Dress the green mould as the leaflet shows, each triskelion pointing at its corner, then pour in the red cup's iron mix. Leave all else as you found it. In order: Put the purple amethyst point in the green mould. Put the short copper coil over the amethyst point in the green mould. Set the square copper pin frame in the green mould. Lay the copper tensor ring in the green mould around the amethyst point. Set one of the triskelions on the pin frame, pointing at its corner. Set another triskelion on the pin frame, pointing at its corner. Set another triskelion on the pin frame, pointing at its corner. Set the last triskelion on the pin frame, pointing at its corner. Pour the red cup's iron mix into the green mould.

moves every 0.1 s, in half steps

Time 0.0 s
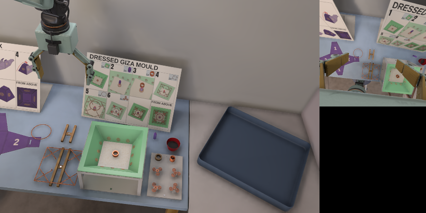C547 R429710470500600500600500492176e401563374

R500500500500500500460
R507502498500500500460
R518506498500500500460
R542514495
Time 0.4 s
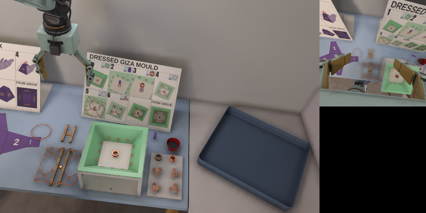C547 R430711470500600500600500492164e401564374

R568520494500498500460
R587526490500498500460
R599528489500498500460
R601532489501498499460
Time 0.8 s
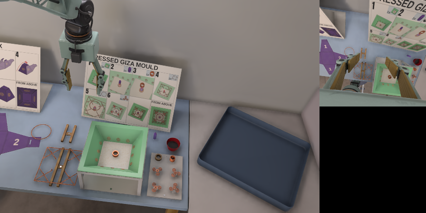C547 R450717468499600500600501494099e411567377

R601534489500498497460
R597540488500498497460
R596550489500498497460
R592558491501498496465
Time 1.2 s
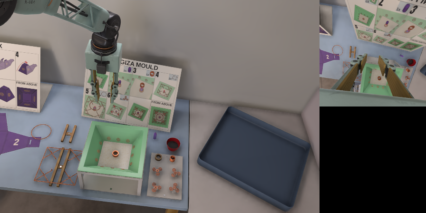C547 R470726466498600499600502495041e423573381

R586564491
R583566492501498496500
R585566493
R587564490
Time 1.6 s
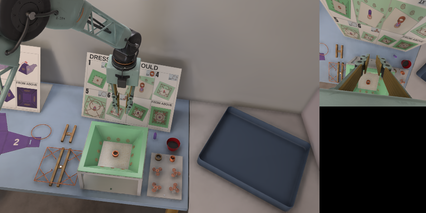C547 R488740464499600500600501497028e436582386

R589560488501498496500
R590556490
R592556491501498496500
R592556491500498497500
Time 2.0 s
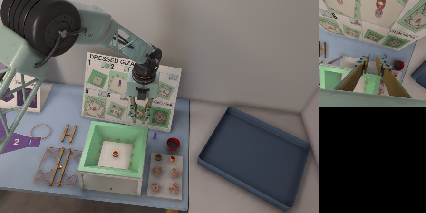C547 R507752462499600499600501498028e449592389

R589554491
R580548492501498496500
R562544494
R541534497
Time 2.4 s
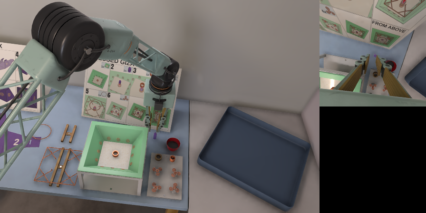C547 R522762461499600499600501499028e461602392

R520528499
R503516500
R500506500
hold
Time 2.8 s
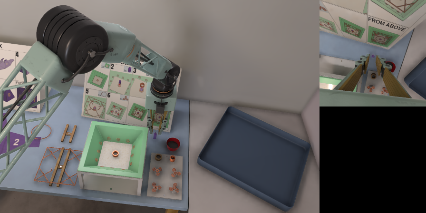C547 R523764460500600500600500499028e463605393

hold
hold
R499510501500492500500
R501520501500488500500
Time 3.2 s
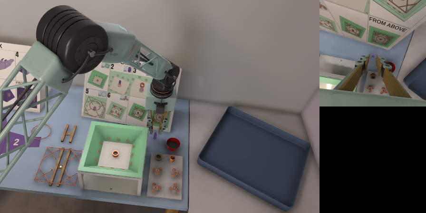C547 R523766461500600500600500503028e463605393

R501534501500490500500
R501538501
R501534501
R500524500
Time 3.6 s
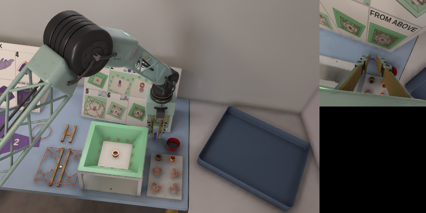C547 R524773461500600500600500506028e465609395

hold
hold
hold
R500500500500498500483
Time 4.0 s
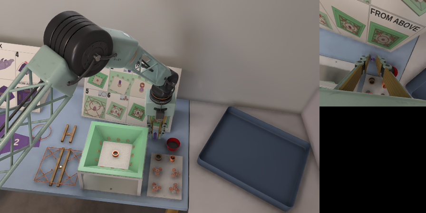C547 R524773461500600500600500506028e466609395

hold
hold
hold
hold
R501500501500500500497
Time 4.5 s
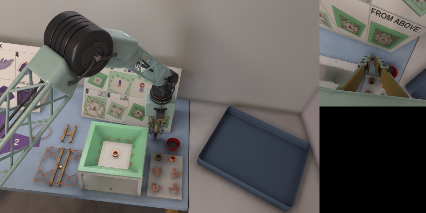C547 R524773461500600500600500506013e466610395

hold
R500500500
hold
R500498500
R500488500
R500478500
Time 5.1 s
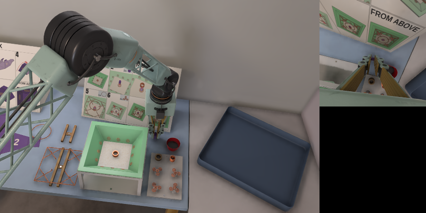C547 R524773461500600500600500506013e465609395

R499466499
R497458497
R494438495
R491418492
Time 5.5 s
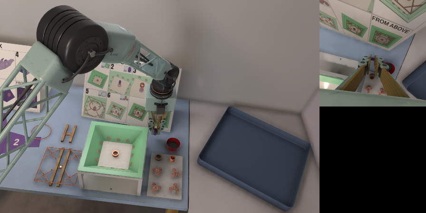C547 R523764460500600500600500506013e463604392

R488400486
R485394484
R473398473
R457410461
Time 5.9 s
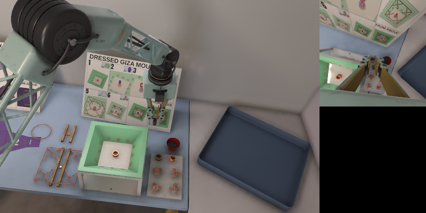C547 R519742457501600501600499506013e455590383

R440436444
R428458430
R421482423
R417494422
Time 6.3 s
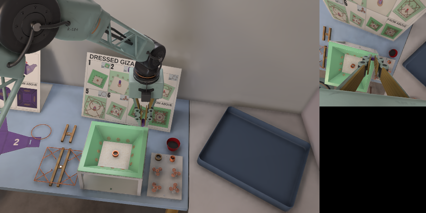C547 R506732443502600501600498506013e443576371

R417500422
R420504422
R426522427
R436544437
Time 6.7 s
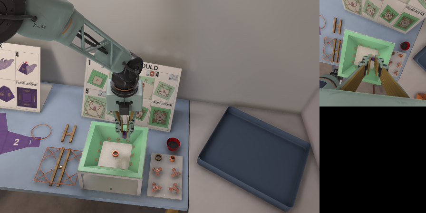C547 R489734427502600501600498506013e434566362

R457560458
R476566476
R491552492
R497534497
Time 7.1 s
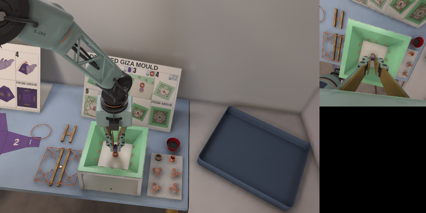C547 R483746421501600500600499506013e435568365

R499512499
hold
hold
R500500500
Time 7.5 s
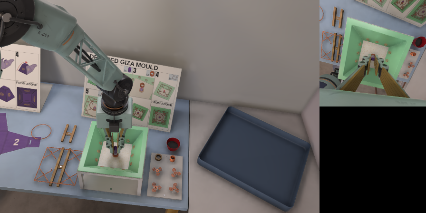C547 R483748421500600500600500506013e436569366

hold
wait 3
R500502497
R500504497
R501508499
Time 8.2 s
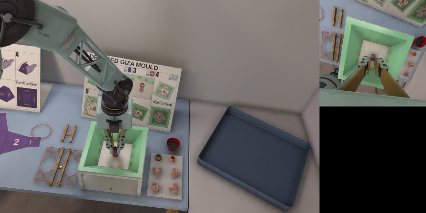C547 R483748420500600500600500506013e437570366

R500510500
R500512500
R500512500
R500510500
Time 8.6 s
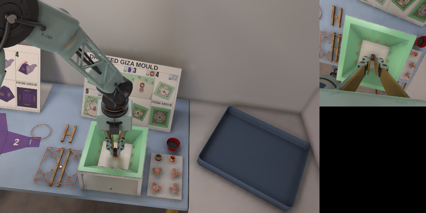C547 R483750420500600500600500506013e438571367

R500508500
hold
hold
hold
R500500500500500500511
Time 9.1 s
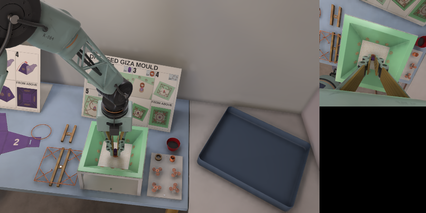C547 R483751420500600500600500506013e438571368

hold
hold
hold
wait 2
R500488500
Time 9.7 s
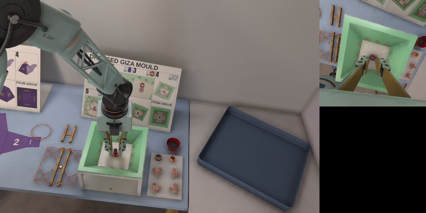C547 R483751420500600500600500506024e438571368

R500472500500500500514
R506452500
R516442503
R544446508500502500500
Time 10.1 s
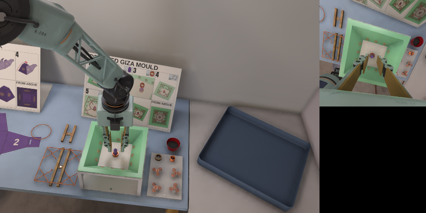C547 R484743421500600500600500506038e435567363

R574460513
R597480518
R607496519
R611502520500502500500
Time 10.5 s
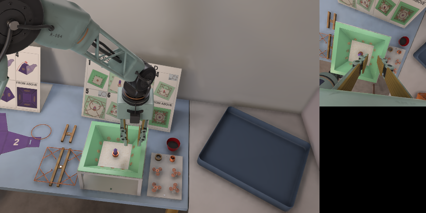C547 R502737424499600500600501506039e443571363

R613504521
R609512520
R604526519501502496500
R596548516
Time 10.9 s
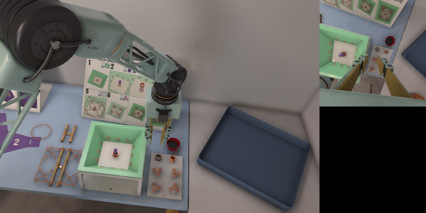C547 R522738428498600499600502505038e457581367

R583568516501502496500
R567586512
R554594509
R537588507
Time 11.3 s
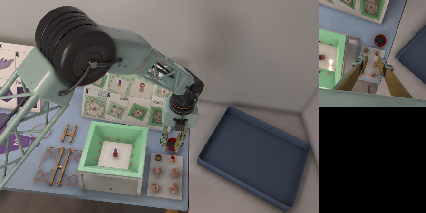C547 R539755431498600499600502503039e471595373

R527572506503502494500
R516550503
R506532500
R500516500
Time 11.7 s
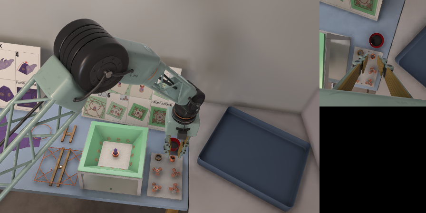C547 R543766432499600500600501503039e476602376

hold
hold
R500500500500500500500
hold
hold
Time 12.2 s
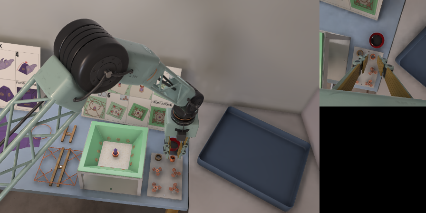C547 R543767431500600500600500503039e476602376

R501510501
R501520501
R501528501
R500530500
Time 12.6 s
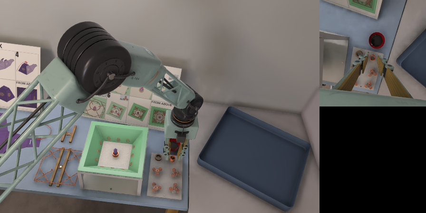C547 R543771432500600500600500503039e477604378

R500524500
R500516500
hold
R500502500
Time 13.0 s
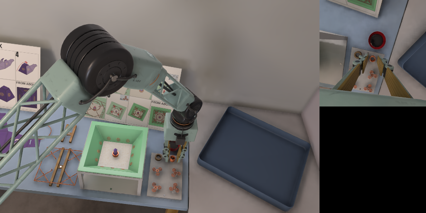C547 R543774432500600500600500503038e479606379

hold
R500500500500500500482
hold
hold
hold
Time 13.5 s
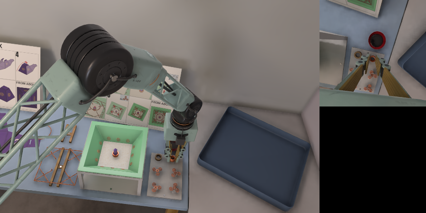C547 R543774432500600500600500503023e479606379

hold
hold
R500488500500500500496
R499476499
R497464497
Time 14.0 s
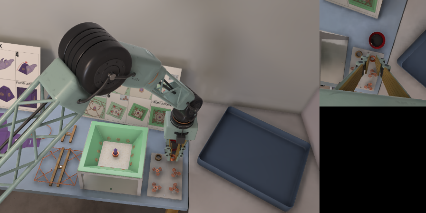C547 R543771431500600500600500503023e478605378

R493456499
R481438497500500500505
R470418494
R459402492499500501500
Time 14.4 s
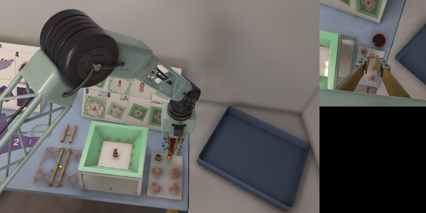C547 R539756431502600501600498503019e471596374

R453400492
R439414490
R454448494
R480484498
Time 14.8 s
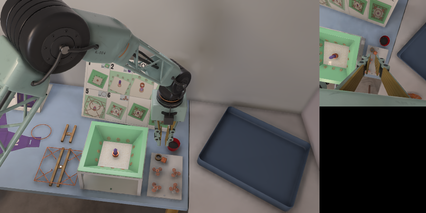C547 R529741429502600501600498503019e459583368

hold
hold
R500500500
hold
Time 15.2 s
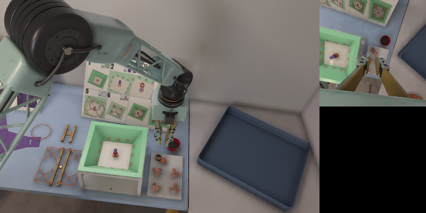C547 R529742429500600500600500502019e460583368

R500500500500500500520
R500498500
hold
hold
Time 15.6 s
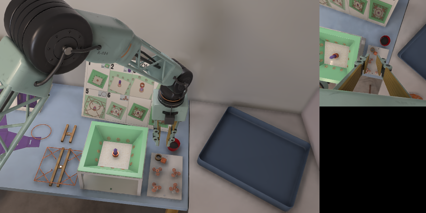C547 R529742429500600500600500502037e460583368

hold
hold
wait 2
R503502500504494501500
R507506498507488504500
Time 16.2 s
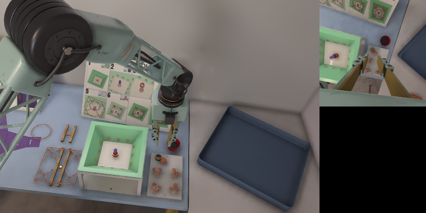C547 R529742429500600501600500504039e460583368

R514510494513482509500
R517512493519476512500
R518512492520472513500
R517512493520470513500
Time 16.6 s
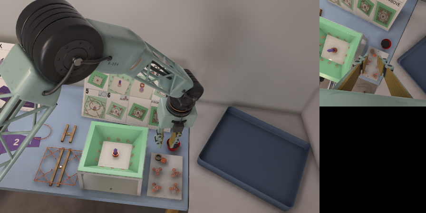C547 R532744428493599509598505518039e467585363

R518514492522470514500
R518514492523470513500
R519512493523472513500
R518514495523472513500
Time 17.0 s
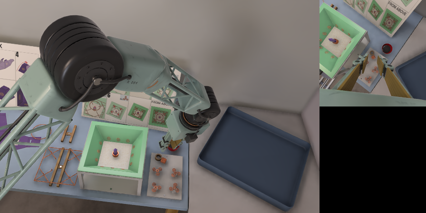C547 R536747427479595522590510543039e477591359

R518514492522470514500
R517514491520470513500
R518514492520472513500
R517514493522472514500
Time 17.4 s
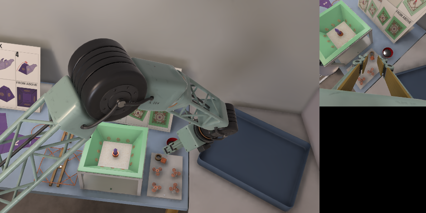C547 R539749425467590529579510560039e488601356

R518516492522472514500
R517516493522470514500
R514518494522470512500
R511524497520472513500
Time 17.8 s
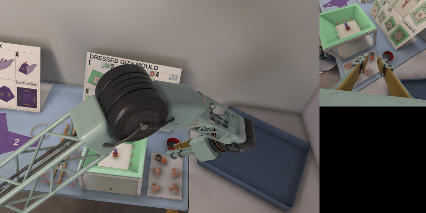C547 R543753424450580533561506579039e500614355

R497534503520474513500
R486546509518476513500
R474552514512486508500
R468552517
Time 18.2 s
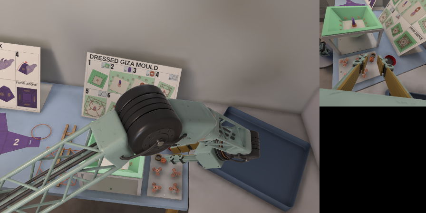C547 R541761425439572532547500588039e508628358

R475538513
R490528505
R499514499
hold
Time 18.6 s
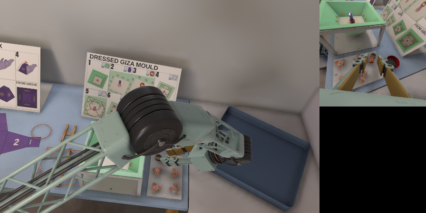C547 R538767427438572533547500588039e509631359

hold
hold
hold
R496508504500494500500
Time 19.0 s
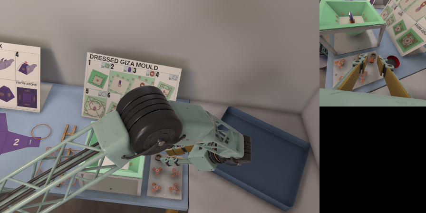C547 R538767427439572533547500588039e509630359

R493516507500492500500
R490526508500492500500
R489526503
R493524502
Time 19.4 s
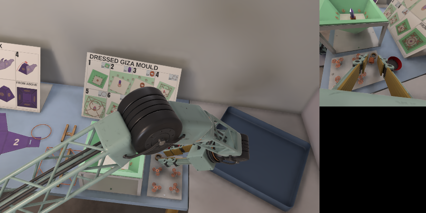C547 R536772428437572530543500590039e509634362

R496518502
hold
hold
R503498500499500499481
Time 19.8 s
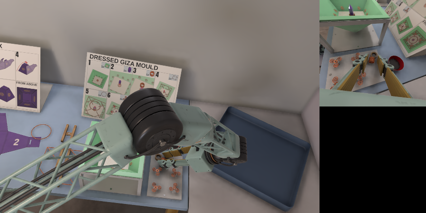C547 R535774428437572530543500590039e510635363

hold
R500500500
hold
hold
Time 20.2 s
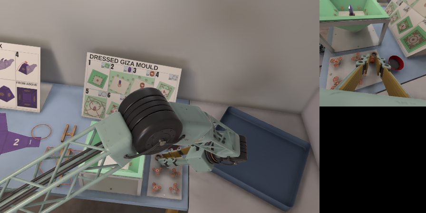C547 R536774428437572530543500590023e509635363

hold
R500490500500500500496
R500478500
R497466500498500496500
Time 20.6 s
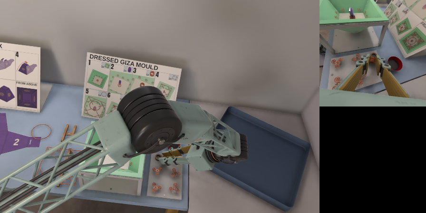C547 R536771428438572530543500590023e509633362

R494460500497500492500
R487448499492500482500
R481436497484498472500
R476428497481498464500
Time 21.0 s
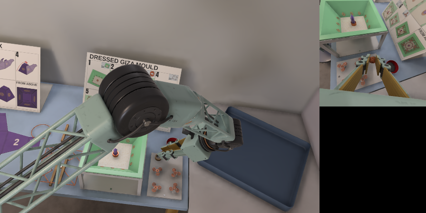C547 R533760428449582526544499590023e499618362

R474428498480498463500
R473432497480498463500
R472436499480498463500
R466442499480498463500
